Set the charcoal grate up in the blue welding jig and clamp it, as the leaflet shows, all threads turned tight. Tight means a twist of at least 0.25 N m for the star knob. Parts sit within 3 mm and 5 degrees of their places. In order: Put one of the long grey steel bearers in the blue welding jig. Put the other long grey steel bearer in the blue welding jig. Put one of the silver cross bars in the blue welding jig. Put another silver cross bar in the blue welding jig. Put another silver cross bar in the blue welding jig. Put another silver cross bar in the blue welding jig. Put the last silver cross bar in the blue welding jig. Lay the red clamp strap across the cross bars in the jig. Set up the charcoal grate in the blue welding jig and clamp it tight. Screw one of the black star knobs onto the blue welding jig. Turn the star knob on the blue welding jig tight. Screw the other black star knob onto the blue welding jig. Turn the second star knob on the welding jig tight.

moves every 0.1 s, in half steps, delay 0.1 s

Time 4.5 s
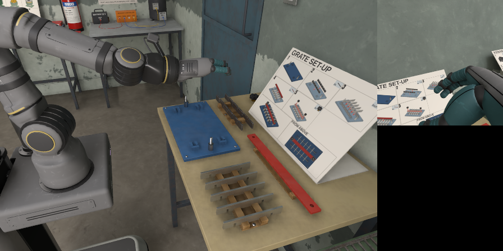C536 R523565395551548571586473457043t513510605i520565606m505567605e401531374

R552572594496472513500t500509500i500494500m500495500
R554572595496472513500t500503500m500496500
R554572595498470511500t500501500i500499500m500499500
R554572595496470510500t500504499i500497499m500495499
R552572594495470512500t500502500i500500499m500499500
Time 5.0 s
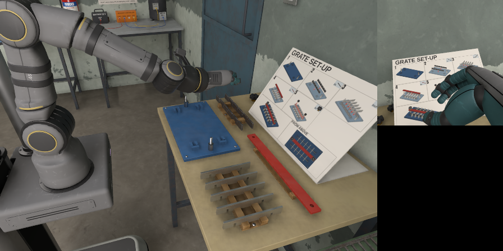C536 R534582417528555579596480479023t513521605i520556606m505557605e426530377

R552572594495472512500
R554572595496472513500i500501500
R554572595498472511500
R554572595496472510500
R554570595496472510500
